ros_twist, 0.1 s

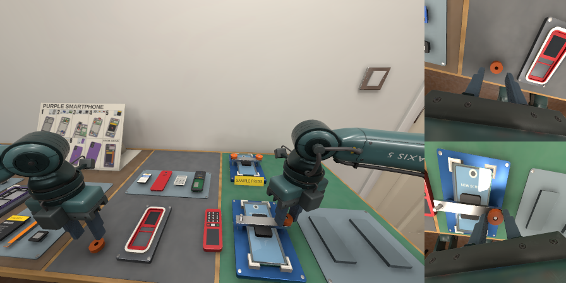R 368 -154 893, 0 0 -100, 37 -93 0, 31. L 302 306 882, 0 -1 -100, 5 -100 1, 41. Base. Camera 121 7 1207, 90 7 -43, 8 -100 0

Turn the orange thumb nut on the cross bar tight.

right_twist: {linear: {x: 0.000, y: 0.000, z: 0.000}, angular: {x: 0.00, y: 0.00, z: 0.00}}
right_gripper: {position: 0.021}
left_twist: {linear: {x: 0.000, y: 0.000, z: 0.000}, angular: {x: 0.00, y: 0.00, z: 0.00}}
left_gripper: {position: 0.041}
cmd_vel: {linear: {x: 0.000, y: 0.000}, angular: {z: 0.00}}
